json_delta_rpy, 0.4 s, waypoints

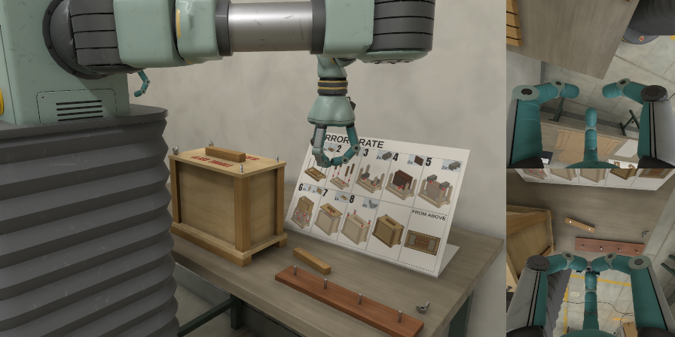R 461 -299 1049, 0 0 -100, -40 -92 0, 9, tips 0 -14 132, 10 5 131, -11 7 132. L 403 419 1159, 0 0 -100, -66 -75 0, 37, tips 0 27 133, 23 -13 132, -23 -13 132. Base. Camera -227 -738 1261, 70 67 -26, 69 -72 -1

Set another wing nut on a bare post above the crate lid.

{"right": {"position": {"x": -38.9, "y": 66.6, "z": 12.0}, "rotation": {"roll": 0.0, "pitch": 0.1, "yaw": 44.4}, "grip": 0.00, "thumb": {"thumb_x": 0.0, "thumb_y": 2.7, "thumb_z": -1.4}, "index": {"index_x": -1.0, "index_y": 0.9, "index_z": 0.0}, "middle": {"middle_x": 3.0, "middle_y": -5.0, "middle_z": -3.0}}, "left": {"position": {"x": 0.3, "y": 0.2, "z": -0.2}, "thumb": {"thumb_x": 0.0, "thumb_y": 0.8, "thumb_z": -0.4}, "index": {"index_x": 0.0, "index_y": -0.1, "index_z": -0.1}, "middle": {"middle_x": -0.1, "middle_y": -0.1, "middle_z": -0.1}}}
